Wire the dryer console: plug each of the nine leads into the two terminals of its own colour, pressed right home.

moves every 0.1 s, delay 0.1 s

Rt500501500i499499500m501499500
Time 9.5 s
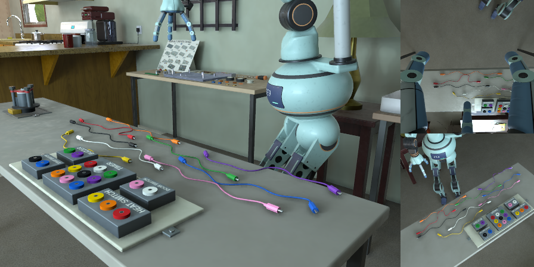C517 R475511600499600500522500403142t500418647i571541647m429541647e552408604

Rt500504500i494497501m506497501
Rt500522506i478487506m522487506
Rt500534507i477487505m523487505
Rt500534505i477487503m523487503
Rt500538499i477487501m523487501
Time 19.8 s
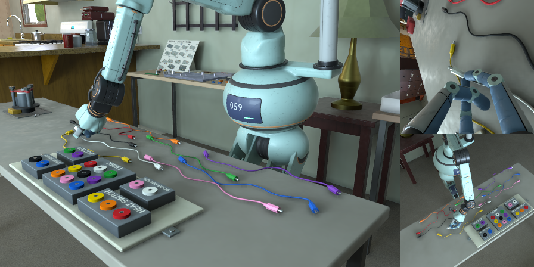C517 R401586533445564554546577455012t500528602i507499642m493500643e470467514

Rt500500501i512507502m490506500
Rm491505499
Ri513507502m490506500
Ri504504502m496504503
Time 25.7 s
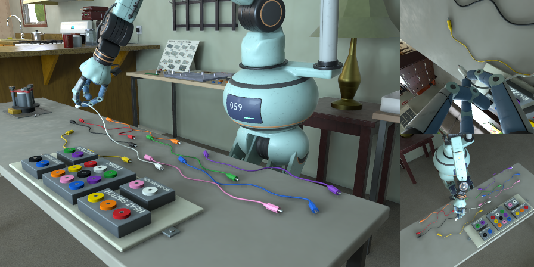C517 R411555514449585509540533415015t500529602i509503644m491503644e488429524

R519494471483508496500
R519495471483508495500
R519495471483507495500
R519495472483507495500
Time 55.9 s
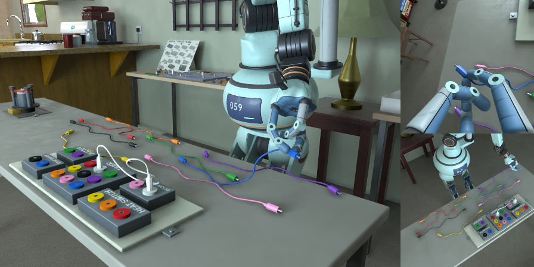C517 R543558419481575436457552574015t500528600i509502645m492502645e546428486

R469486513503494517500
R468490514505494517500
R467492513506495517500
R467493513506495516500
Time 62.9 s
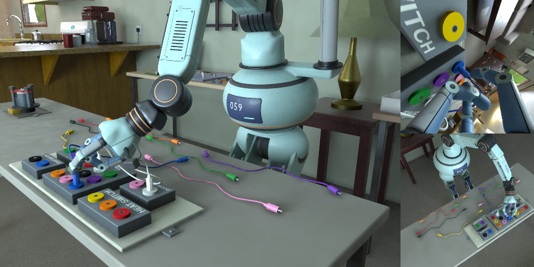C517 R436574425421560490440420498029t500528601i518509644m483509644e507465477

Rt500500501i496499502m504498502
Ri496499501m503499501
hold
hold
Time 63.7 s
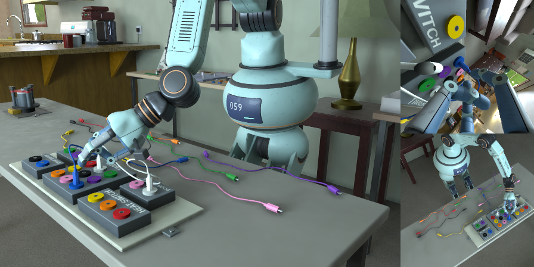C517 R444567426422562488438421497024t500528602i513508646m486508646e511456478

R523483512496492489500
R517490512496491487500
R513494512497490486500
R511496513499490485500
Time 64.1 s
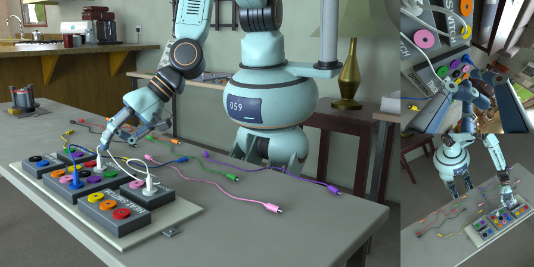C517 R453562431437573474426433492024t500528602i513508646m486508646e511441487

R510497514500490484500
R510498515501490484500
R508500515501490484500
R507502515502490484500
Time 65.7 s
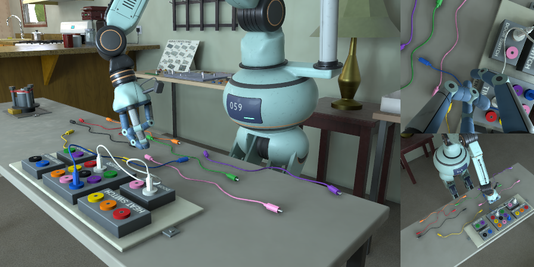C517 R467571459536592486421522442024t500528602i513508646m486508646e488446502

R505509514514494489500
R505509513515494490500
R506509512515494490500
R506509510515495491500
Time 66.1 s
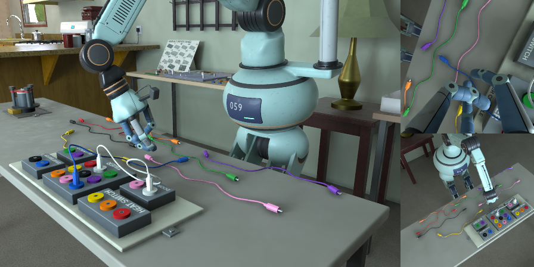C517 R470574466550586509432546443024t500528602i513508646m486508646e485457498

R506510510516496492500
R507511510517496492500
R507511509516496493500
R507511508516496494500
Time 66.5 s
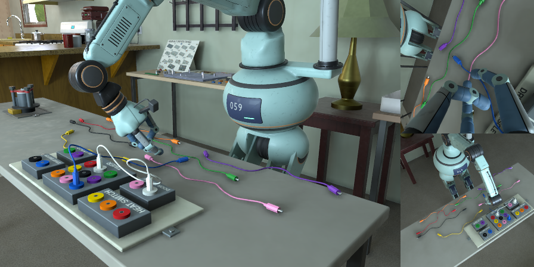C517 R473578471559574532442566453024t500528602i513508646m486508646e483472493

R508511507513497495500
R508511505510498496500
R505507503
hold
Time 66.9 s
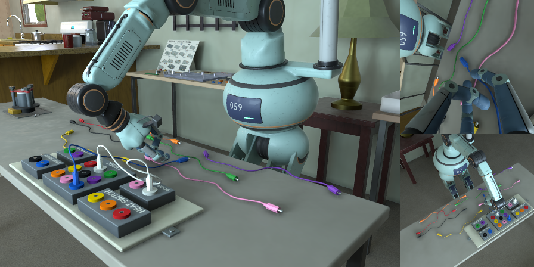C517 R476582473562565544447576462024t500528602i513508646m486508646e484483490

R500500500500500500500
hold
R502501501
R510504509500503500500
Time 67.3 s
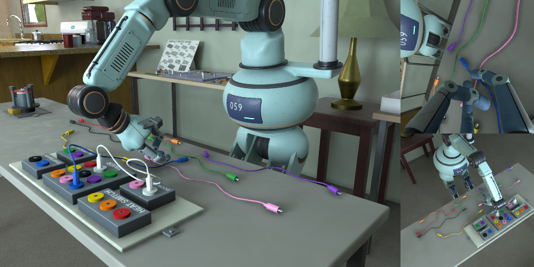C517 R476582473562565544447576462024t500528602i513508646m486508646e484483490

R518507515500506500500
R518508514
R513509510
R508508505
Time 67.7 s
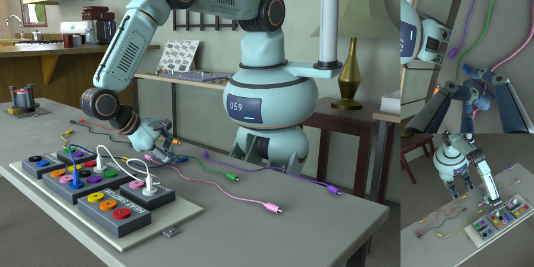C517 R483586479564565541445576465024t500528602i513508646m486508646e484479491

R503507502
R500507501
R499506500
R499503499m501500501
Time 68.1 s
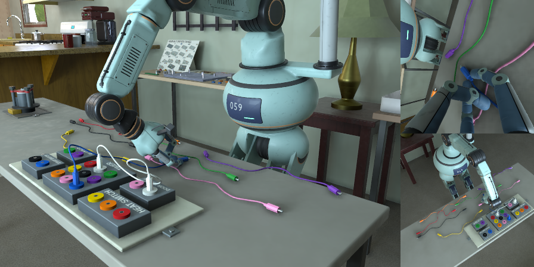C517 R484588479564565541445576465023t500528602i513506646m486506646e484480491

Ri500503501m501503502
Ri500505502m501505502
Ri500507503m501508503
Ri500509503m501510502
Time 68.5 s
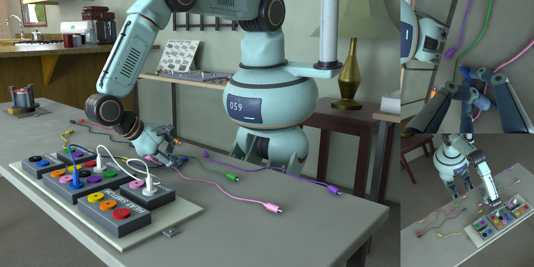C517 R484588479564565541445576465022t500528602i513506647m487505647e484480491

Ri501511503m501512502
Ri501512502m500513501
hold
hold
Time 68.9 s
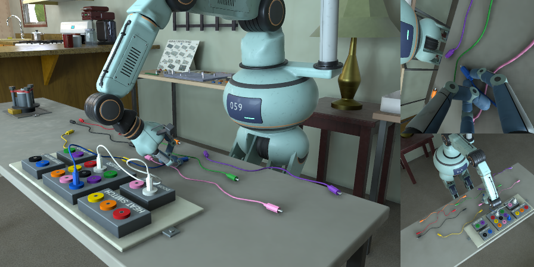C517 R484588479564565541446576465022t500528602i513507647m488508647e484480491

hold
hold
hold
Ri497498500m502498500
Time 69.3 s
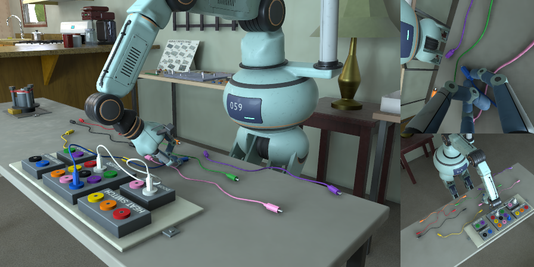C517 R484588479564565541446576465023t500528602i513508647m487508647e484480491

Ri482489489m518489488
Ri482490488
Ri486493490m515493490
Ri488499493m513498493
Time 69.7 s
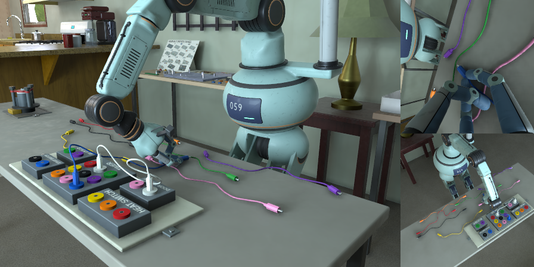C517 R484589479564565541445576465014t500528602i509499643m491500643e484481491

Ri488501495
hold
hold
hold
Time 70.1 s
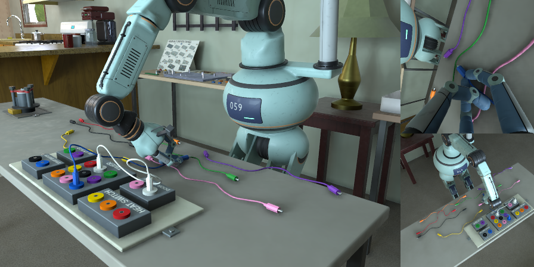C517 R484589479564565541445576465015t500528602i509500644m491501643e484481491

R499485500499501504500
R497470500497501508500
R495462499495500512500
R494462499494500514500
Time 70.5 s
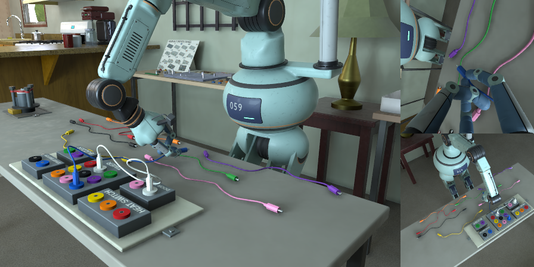C517 R482579479557573538437568462015t500528602i509500644m491501643e486465493

R491462498493500516500
R487464498492500516500
R482467497492500516500
R478471496492500515500
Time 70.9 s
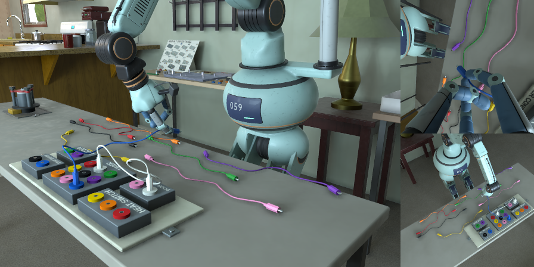C517 R475562477534590527422543455015t500528602i509500644m491501643e494442499

R475476495492500515500
R471480495492500516500
R468484495492499515500
R466488495491499515500
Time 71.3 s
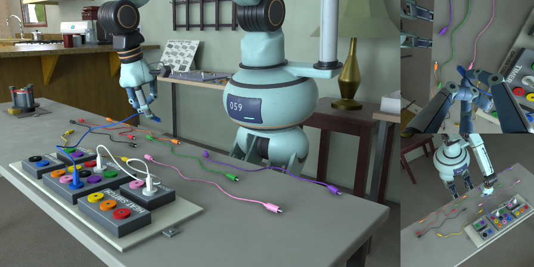C517 R463554475515597516415522451014t500528602i509500644m491501643e498431506

R465491495491499515500
R464493494491499515500
R464494494490499515500
R464493494490499516500
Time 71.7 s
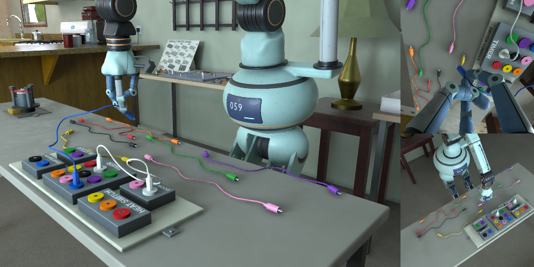C517 R447551472493600502414495449015t500528602i509500644m491501643e499428510

R464493494490499516500
R464494494490499515500
R463496494490498515500
R462498493489498515500
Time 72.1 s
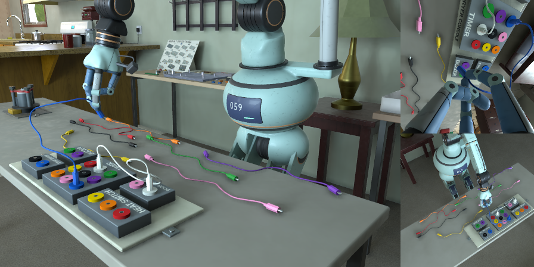C517 R430548469471595488419469450015t500528602i509500644m491501643e497427513

R463503492489498515500
R463509491489497514500
R465516489488497513500
R467524489488497513500
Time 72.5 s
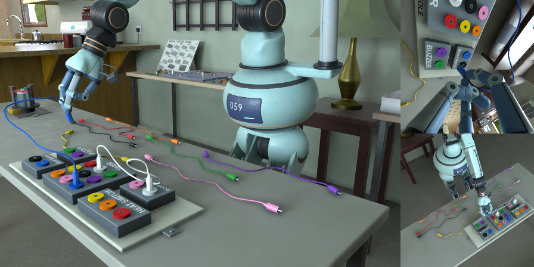C517 R414551465453584472430445454015t500528602i509500644m491501643e491433513

R471532488489496511500
R477536488491496508500
R484533489
R490526491498499501500
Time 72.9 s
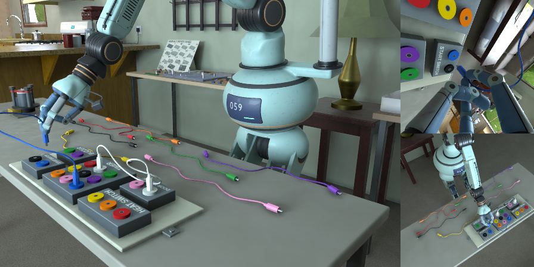C517 R403565459446574460439432459015t500528602i509500644m491501643e481448510

R495515495
hold
hold
hold
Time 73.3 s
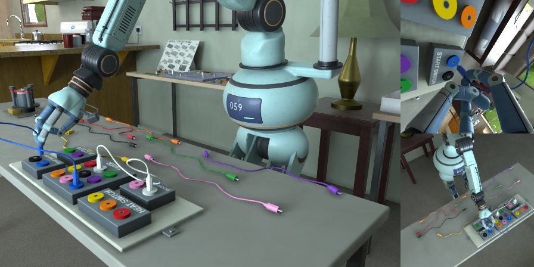C517 R402568458446573459439432459014t500528602i509500644m491501643e480452509

hold
hold
hold
R500503500500501500500
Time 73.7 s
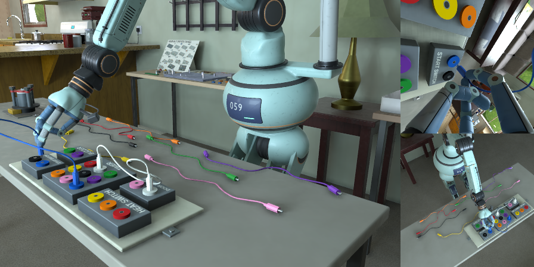C517 R402568458446573459439432459015t500528602i509500644m491501643e480452509

R501507501500501499500
R501508501
R500506500
R499505500
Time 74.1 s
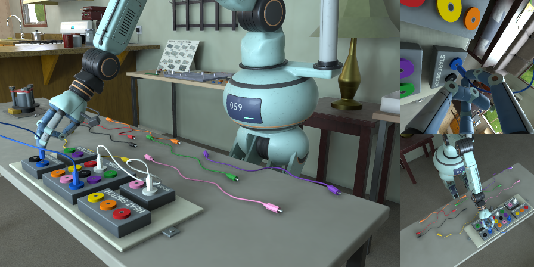C517 R402571458446574459438433459014t500528602i509500644m491501643e479454508

R500505500
R501506501
R501506501
hold
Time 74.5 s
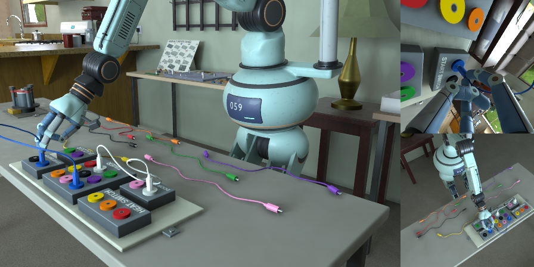C517 R402573459446574459439432459015t500528602i509501644m492502644e478455508

R500503500
hold
hold
R501504500
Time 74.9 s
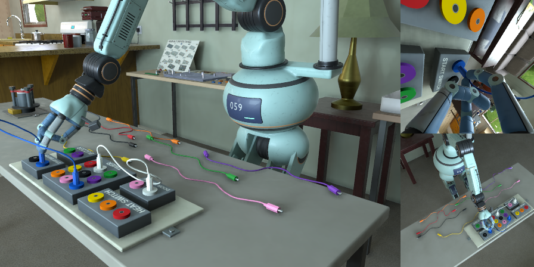C517 R402573458446574459439432459015t500528602i509502644m492502644e478455508

R501505500
R501506500
R501506501
R502507501
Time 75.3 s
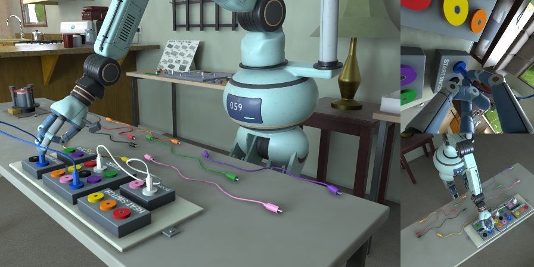C517 R402574459446573459439432460015t500528602i509503645m492504644e478456508

R501508501t500500499
R501508501i488496494
Ri488495493m513493492
Ri488494493
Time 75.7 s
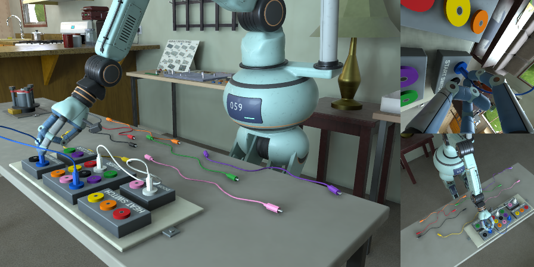C517 R403575459445573459439432460017t500528601i509505645m492506644e478456508

Rt500500501
R501506500
R500501499
R499496499
R499496499
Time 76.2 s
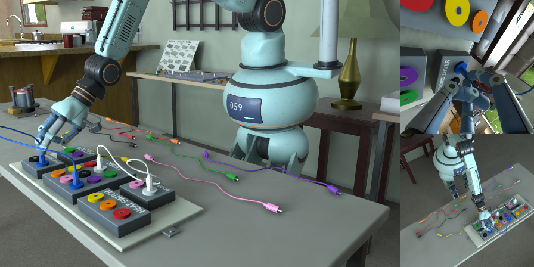C517 R402574459446574459439432459015t500528602i509503644m491503644e478456508

Rt500500499
Ri488499494m513497493
R500499500m513498493
hold
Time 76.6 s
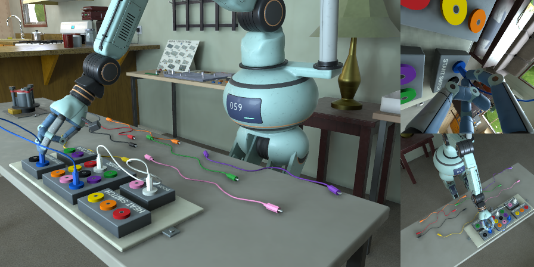C517 R402574458446574459438433459015t500528601i509501644m491502644e478455508

hold
Rt500500501i505503499m496503499
Ri509505499m491505499
Ri509505499
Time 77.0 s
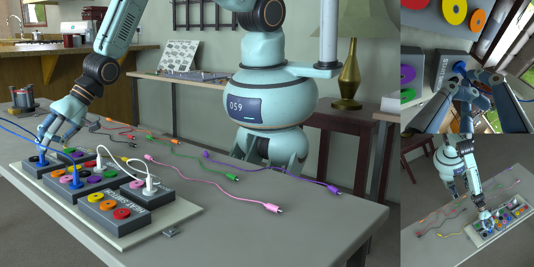C517 R402573458446574459439432459021t500528602i513504643m487504643e478455508

Ri508506501m491506501
Ri501503502m499503502
Rt500500499i497501503m503501503
hold
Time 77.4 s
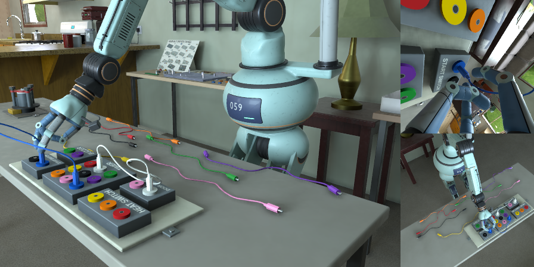C517 R402573458446574459439432459028t500528602i517508645m483508645e478455508

Ri496500502m504499502
hold
hold
Rt500500501
hold
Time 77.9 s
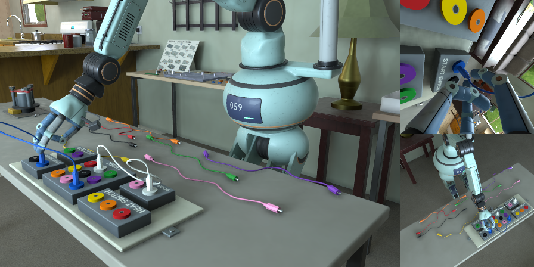C517 R402573458446574459439432459023t500528602i513508647m487507647e478455508

R501499501
R507490506
R515481511500501499500
R524475515500502497500
R530473517501504495500
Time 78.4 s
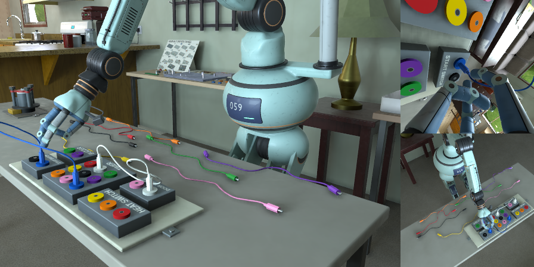C517 R407568462446574460437433460023t500528602i513508647m487507647e482446510

R533476516501507493500
R536481514501510490500
R536487512502511488500
R535490509502511487500
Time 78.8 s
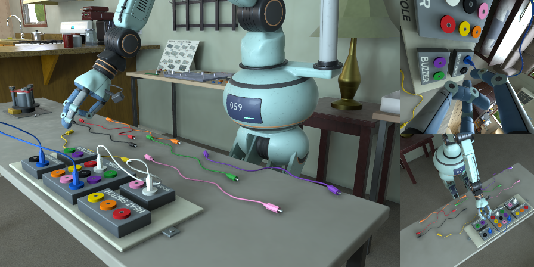C517 R422558469451580466426441467023t500528602i513508647m487507647e492432513

R535494507501511487500
R536497506501511487500
R538499505501510486500
R539500503501510485500
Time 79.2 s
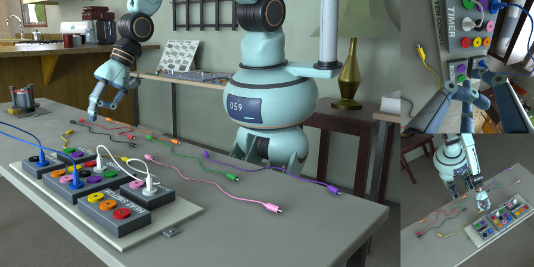C517 R438556472463589474412457480023t500528602i513508647m487507647e499425514

R540501499500511485500
R541503496499511484500
R541504492498510483500
R539505488498509484500
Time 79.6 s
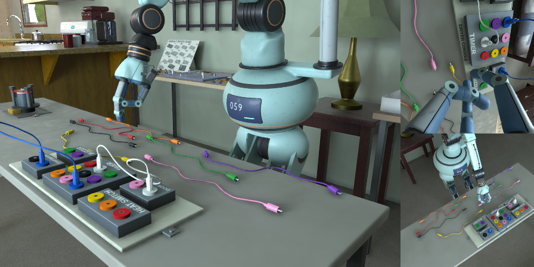C517 R456557471480596478402478495023t500528602i513508647m487507647e503423513

R538507484498509484500
R536508482498510483500
R534508479497510483500
R532509477497510484500
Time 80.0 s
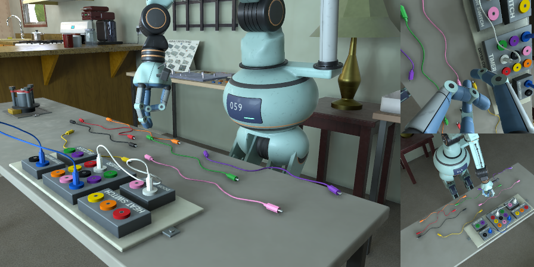C517 R473560464500597477401502510023t500528602i513508647m487507647e504425509

R532510475497510484500
R532510475497510484500
R532510475497509484500
R532510475497509484500
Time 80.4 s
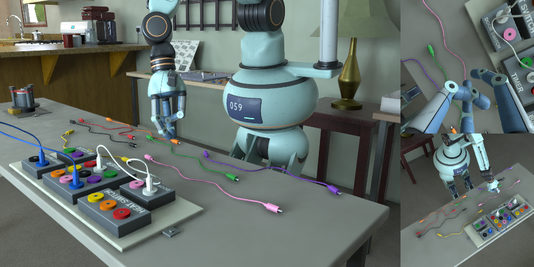C517 R487565453519594471407526524023t500528602i513508647m487507647e503430502

R532510475497510483500
R532510476497511483500
R532511475497510484500
R533511475496510485500
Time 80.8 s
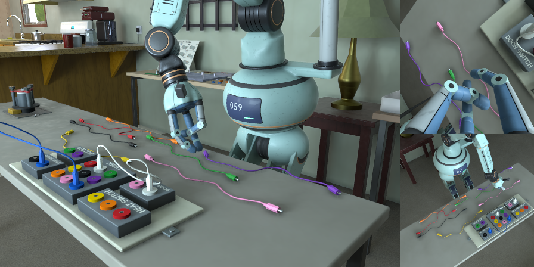C517 R504569441538585462423551537023t500528602i513508647m487507647e503438495

R533512475496510485500
R533514475496511485500
R533517475496511485500
R530518476496510486500
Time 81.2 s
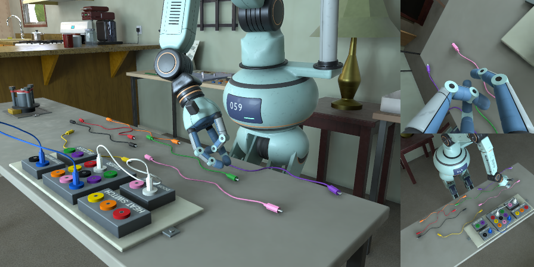C517 R519575429549572451443569545023t500528602i513508647m487507647e504448486

R524520480496508489500
R517519485497505493500
R509512492499503496500
hold
